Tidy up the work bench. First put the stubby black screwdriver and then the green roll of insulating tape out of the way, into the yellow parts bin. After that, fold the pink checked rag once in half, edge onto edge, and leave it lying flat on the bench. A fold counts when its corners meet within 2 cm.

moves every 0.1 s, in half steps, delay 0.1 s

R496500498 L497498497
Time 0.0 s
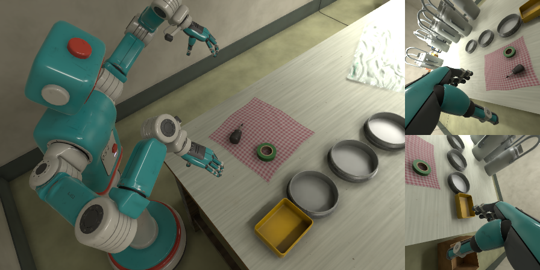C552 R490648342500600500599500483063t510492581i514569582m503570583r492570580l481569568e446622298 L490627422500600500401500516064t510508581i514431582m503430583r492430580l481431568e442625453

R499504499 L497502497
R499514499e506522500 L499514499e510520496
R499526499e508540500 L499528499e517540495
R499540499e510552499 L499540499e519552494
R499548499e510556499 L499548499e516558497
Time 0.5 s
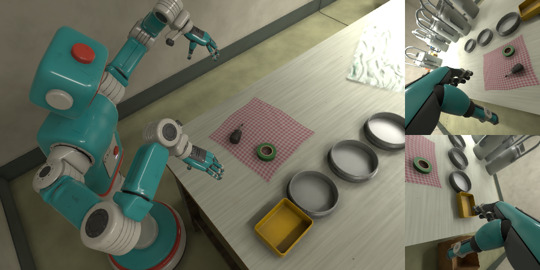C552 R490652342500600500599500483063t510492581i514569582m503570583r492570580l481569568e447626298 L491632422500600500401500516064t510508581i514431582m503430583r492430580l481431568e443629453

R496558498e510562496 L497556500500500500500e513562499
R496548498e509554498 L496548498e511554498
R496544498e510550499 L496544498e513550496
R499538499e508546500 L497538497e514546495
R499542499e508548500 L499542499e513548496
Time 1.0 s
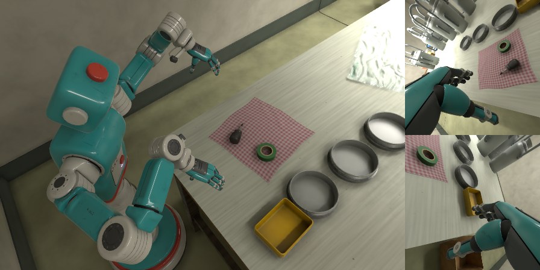C552 R490666341500600500599500483063t510492581i514569582m503570583r492570580l481569568e449640297 L491645422500600500401500516064t510508581i514431582m503430583r492430580l481431568e446644453

R497542500e510550499 L499542499e514550495
R496542498e510552499 L496542498e514552495
R496544498e510552499 L496542498e514552495
R497546497e510554499 L496544498e516554497
R497544500e510552499 L496544498e516554497
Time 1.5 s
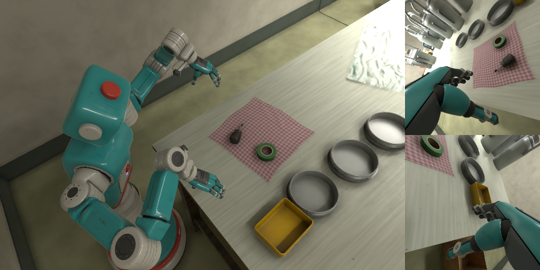C552 R490678341500600500599500483063t510492581i514569582m503570583r492570580l481569568e452653296 L491657422500600500401500517064t510508581i514431582m503430583r492430580l481431568e448657453

R497536500e511548501 L496536498e520550492
R497522500e510540502 L496524498e525542488
R496508498e507522502 Le522528491
hold
L496498498
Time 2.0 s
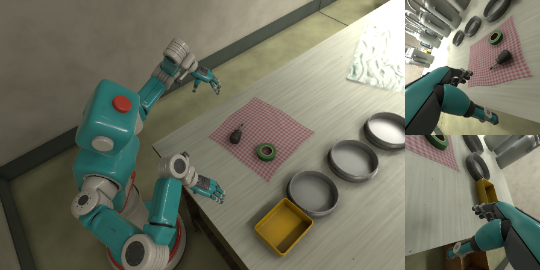C552 R490684342500600500599500483063t510492581i514569582m503570583r492570580l481569568e454664296 L490663422500600500401500517064t510508581i514431582m503430583r492430580l481431568e452669451

hold
hold
hold
R523498490500510500500 L514516482501506499500t500495501i500505501m500505500r500505500l500503502
R550494481500520500500 L530534467501512499500e512508495
R572490475500526500500 L543548453500516500500t500494500i500506500m500505500r500505500l500504502e517514490
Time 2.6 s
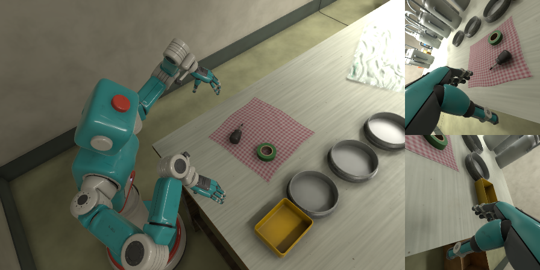C552 R491684341500600500598500481063t510492581i514569582m503570583r492570580l481569568e454664297 L491665420500600500402500518064t510507582i514432583m503431583r492431580l481432568e453669451

R583490473501530499500 L551556446499518499500t500498500i500501500m500501500r500504500l500504502
R585494472500532497500 L552558442499520499500t500486501i500506501m500504500
R582500471499532499500 L549554444500520500500t500498500i500501500m500501500
R573508474499530499500 L545546448500518500500t500485500i500508500m500504500
R561514477500526500500 L540538455500514500500t500505499i500498499m500501500
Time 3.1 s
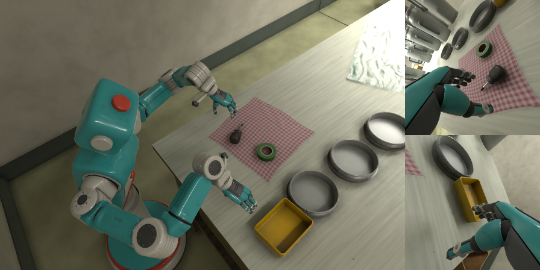C552 R513683334500600500589500455063t510492581i514569582m503570583r492570580l481569568e459662306 L505679407500600500406500534047t510495583i514440584m503437583r492437580l481437571e460674446

R546516482501520499500 L531530463501512499500
R535516488500514497500 L524522470500508497500
R519510491499508499500 L512512484499504499500i500499500
L502502493500502500500
hold
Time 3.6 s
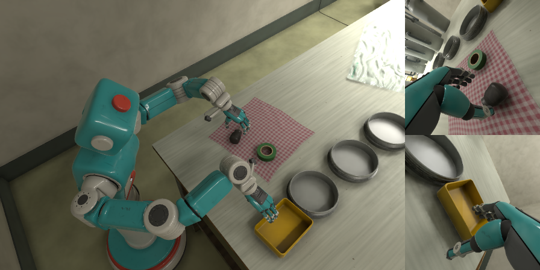C552 R525686330500600500581500441063t510492581i514569582m503570583r492570580l481569568e463663316 L513686398500600500410500543051t510499582i514438583m503439583r492438580l481438571e465678440

hold
hold
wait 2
R492500497 L496498498
R490500498
hold
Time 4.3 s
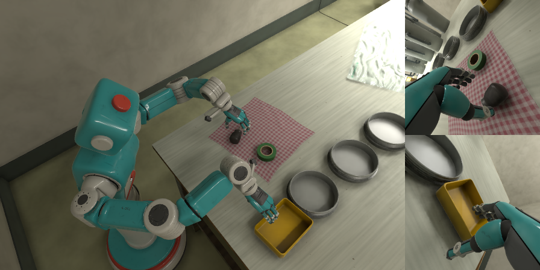C552 R525686330500600500581500441063t510492581i514569582m503570583r492570580l481569568e463663316 L513686398500600500410500543051t510500582i514438583m503439583r492438580l481438571e465678440

L497498500
hold
hold
R494520500 L497518500
R494542500503502500500 L497536503
R494544500 L497544503
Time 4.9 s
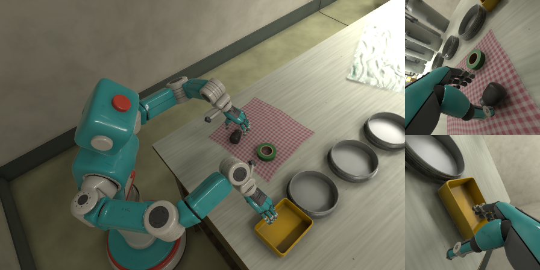C552 R525689330500600500581500441063t510492581i514569582m503570583r492570580l481569568e463664315 L513689399500600500410500543051t510500582i514438583m503439583r492438580l481438571e465678441

R496534498500500500500 L497542500
R496520498 L497534500
L496526498
L496514498
hold
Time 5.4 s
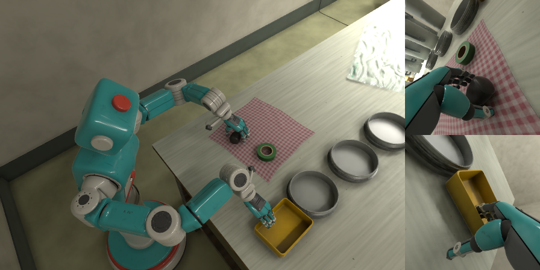C552 R525696330500600500580500441063t510492581i514569582m503570583r492570580l481569568e463668313 L513698399500600500410500543051t510500582i514438583m503439583r492438580l481438571e462682443

hold
hold
R487498504 Lt500495500i500505500m500505500r500505500l500504501
R478498509
R475500514 Lt500495500i500504500m500505500r500505500l500505501
R474500516 Lt500495500i500504500m500505500r500505500l500506500
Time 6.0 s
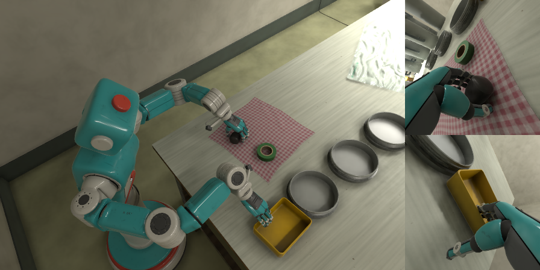C552 R522696332500600500580500441063t510492581i514570582m503570583r492570580l481569568e463668312 L513698399500600500410500543043t510496582i514443583m503443583r492442580l481442572e462683443

R474500516 Lt500495500i500505500m500505500r500505500l500506500
R475498514 Lt500495500m500505500r500505500l500505500
R477498513 Lt500496500i500505500m500505500r500505500l500505500
R480498510 Lt500496500i500505500m500505500r500505500l500506500
R490500504 Lt500499500i500501500m500501500r500505500l500503500
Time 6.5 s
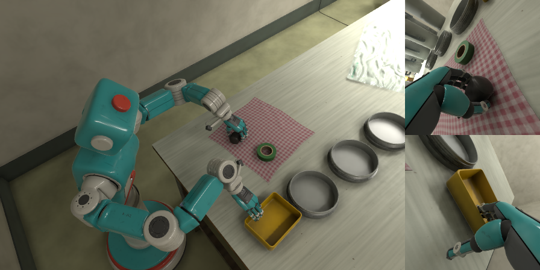C552 R517696336500600500580500441063t510492581i514570582m503570583r492570580l481569568e462668310 L513698399500600500410500543032t510491582i514448583m503449583r492449580l481450572e462683443

R499500499 Lt501489498i500504499m500502499r500504500
Lt502479495i500509498m500504498
Lt502474492i500513497m500507498
R497498497 Lt502476493r500504499
Li499515497m500510498r500505499l500502500
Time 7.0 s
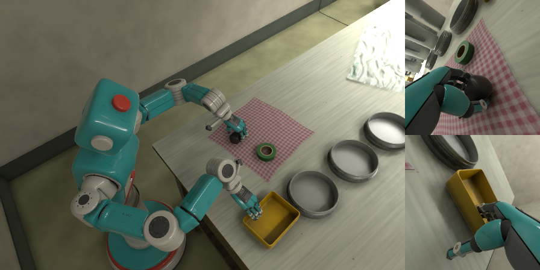C552 R516696336500600500580500441063t510492581i514570582m503570583r492570580l481569568e462668310 L513698399500600500410500543029t510488582i514449583m503449582r492453580l481453572e462683443

hold
Lt501476492
Lm501508498
R499498499 L497500500
hold
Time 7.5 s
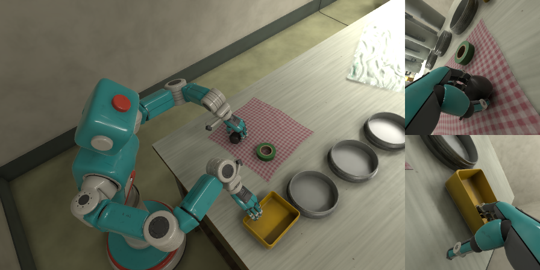C552 R517696336500600500580500441063t510492581i514570582m503570583r492570580l481569568e462668310 L513698399500600500410500543029t511488582i513450583m502450583r491454580l481454572e462683443

hold
hold
R497472500 L499472496497500500500
R496442498 L499444490496502498500
R485424489500496500500 L501424477493510493500
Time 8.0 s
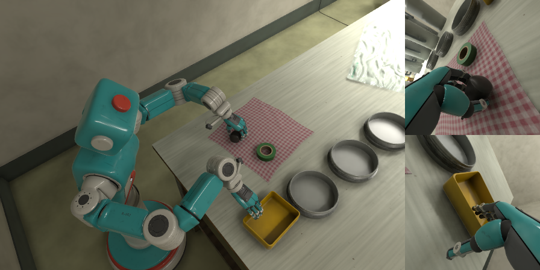C552 R517692336500600500580500441063t510492581i514570582m503570583r492570580l481569568e462667311 L513695399500600499410501543028t511488582i513450583m503450583r491454580l481454572e462682443

R469422477500488500500 L503420459489516485500
R447440459500478500500 L507442434487518485500t499475492r501504499
R429460446500470500500 L513470413485520484500e533496453
R421472437500466500500 L516490402485520484500e532504449
R421474437500466500500 L516500402485518484500
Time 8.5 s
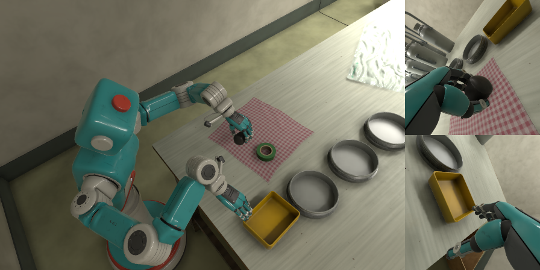C552 R505676327500600500590500456063t510492581i514570582m503570583r492570580l481569568e455660300 L516681383512599488418516555028t510488582i513450583m503450583r492454580l481454572e470678434

R426476443500468500500 L516502402487518485500
R433478450500472500500 L516502402487518485500
R443482458500476500500 L516502402485518484500
R453486467500480500500 L516502402485518484500
R473490482 L516500402487518485500
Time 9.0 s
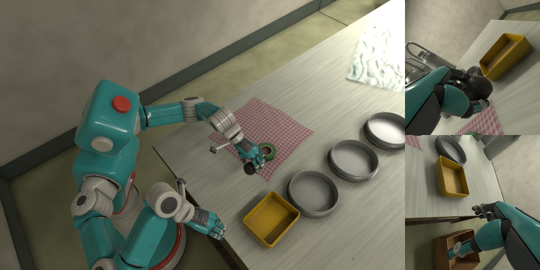C552 R488671313501600500598499481063t510492581i514570582m503570583r492570580l481569568e439662284 L522682356522594472432535565028t510488582i514450583m503450583r492454580l481454572e477681419

R489496494 L516500404487518485500
L514504409487518485500
L514506414487516485500
L512506424488514487500
L509506435489512488500
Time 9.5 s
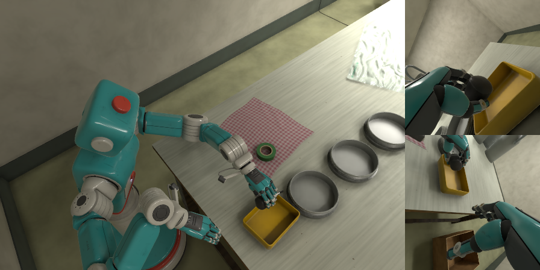C552 R486671311501600500599500483063t510492581i514570582m503570583r492570580l481569568e435663282 L527683330528586458448550569028t510488582i514450583m503450583r492454580l481454572e478681399

L507508448492510491500e487482444
L505506461493508493500e487480453
L501500480e492484470
hold
hold
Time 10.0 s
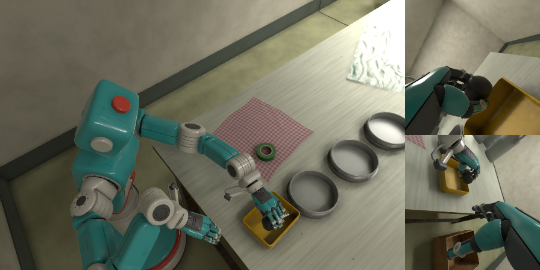C552 R486671311500600500599500483063t510492581i514570582m503570583r492570580l481569568e435662282 L529684319530582451457557570028t510488582i513450583m503450583r492454580l481454572e476678387

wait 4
R498498504
hold
Lt501475492i500513497
hold
hold
L491520508504506502500
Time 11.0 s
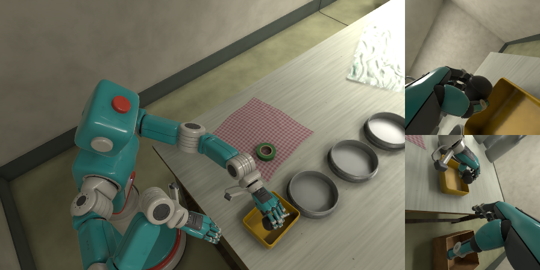C552 R486670311501600500599500483063t510492581i514570582m503570583r492570580l481569568e435662282 L529684319530582451457557570028t510488582i514450583m503450583r492454580l481454572e476677387

L487542509510510505500
L488550505510510505500e496506493
L489544499510508505500e494498484
L490532495e492500480
L488522492e494504484
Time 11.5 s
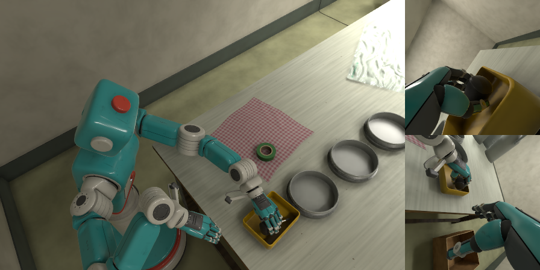C552 R486670311501600500599500483063t510492581i514570582m503570583r492570580l481569568e435662282 L528695319523587456460550577028t510488582i514450583m503450583r492454580l481454572e475679386

L489510497
L491502502
hold
Lt503475492
hold
Lt502487497i500507499m500504499r500503499
L494498503t499500500i500501500m500501500r500501500
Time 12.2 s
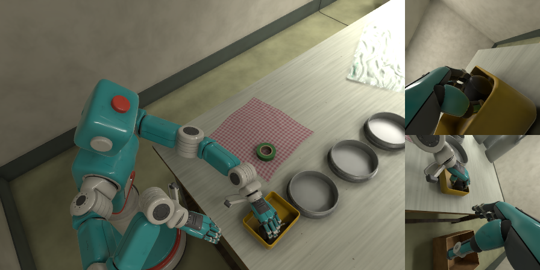C552 R486670311501600500599500483063t510492581i514570582m503570583r492570580l481569568e435662282 L527697318523587456460550577028t509488582i514450583m503450583r492453580l481454572e475679384

Lt500502500i500498500m500498500r500498500l500498500
Lt500504500i500496500m500496500r500496500l500495500
R498498504 Lt500506500i500495500m500494500r500492500l500491500
Lt501506500m500496500l501493500
Lt501507500i500499500m500499500
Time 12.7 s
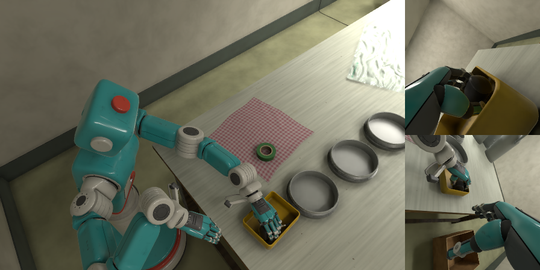C552 R486670311501600500599500483063t510492581i514570582m503570583r492570580l481569568e435662282 L527697317523587456460550577035t509490582i514445583m503445583r492449581l481449572e474679384

Li500501500m500501500l500497500
Lt502507501l500498500
L493482504496500498500t501501501i500504500m500504500r500503500l500502500
L494454505493500495500t501491499m500502499
L495434515492498497500t501479496i499508499m500504499l500502500e509472522
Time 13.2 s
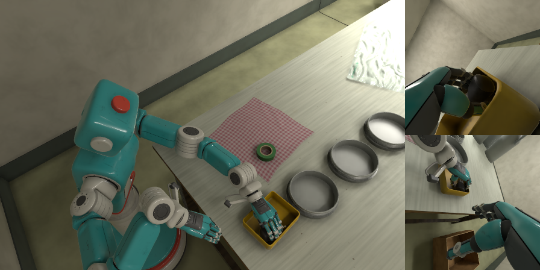C552 R486670311500600500599500483063t510492581i514570582m503570583r492570580l481569568e435662282 L527695317524586455460551576038t510493582i514445583m503445583r492445581l482444572e475679384

L497428530492490500500t502473492i499512498m500507499
L501442545496482504500t500507501i500499500m500501501
L507468558504474510500
L510488567508468515500
L511494571508466517500i500498500m500499500
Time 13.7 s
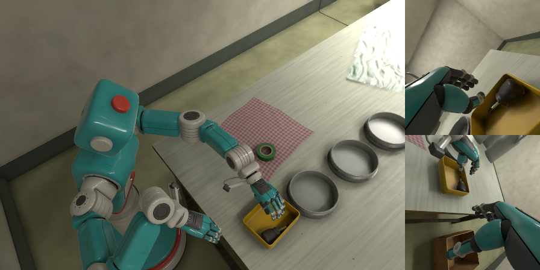C552 R486670311501600500599500483063t510492581i514570582m503570583r492570580l481569568e435662282 L529681326527585456450552569023t510482582i514450583m503449583r492448581l482447572e478671395

L512496573508466517500
L514498571510466517500
L514498571510466517500
L515498573509466516500
L515498573509466516500
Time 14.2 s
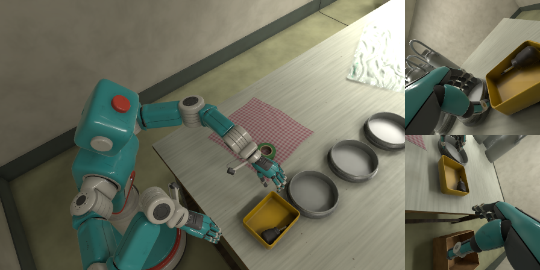C552 R486670311501600500599500483063t510492581i514570582m503570583r492570580l481569568e435662282 L533681344525593471424537553032t510490582i514448583m503448583r492448581l482447572e478667406

L514498571509466516500e496482517
L514498571508466517500
L515496573509466516500
L514500571510466517500
L515504570510466517500
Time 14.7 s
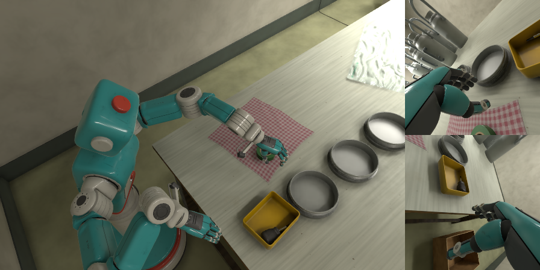C552 R486670311500600500599500483063t510492581i514570582m503570583r492570580l481569568e435662282 L538680364517597486406520529032t510490582i514448583m503448583r492448581l482447572e477663411

L514510569509466516500
L514518566509468516500
L510524559508470515500
L506526548506474513500
L504518534505482509500
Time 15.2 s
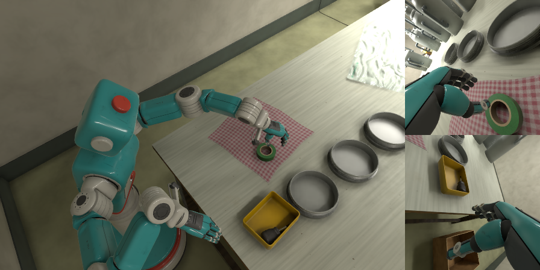C552 R486670311500600500599500483063t510492581i514570582m503570583r492570580l481569568e435662282 L542684381504600497400504500032t510490582i514448583m503448583r492448581l482447572e477662410

L499508517
hold
hold
hold
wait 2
L493500504
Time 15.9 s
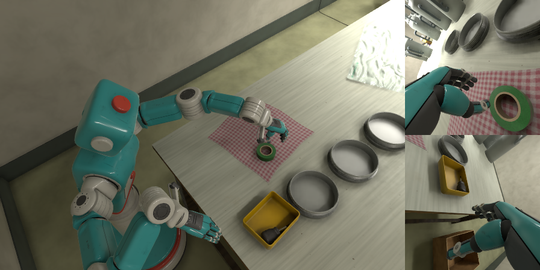C552 R486670311501600500599500483063t510492581i514570582m503570583r492570580l481569568e435662282 L543687385500600500400500492032t510490582i514448583m503448583r492448581l482447572e478663409

hold
hold
hold
L493520501500498500500
L493540501501498501500
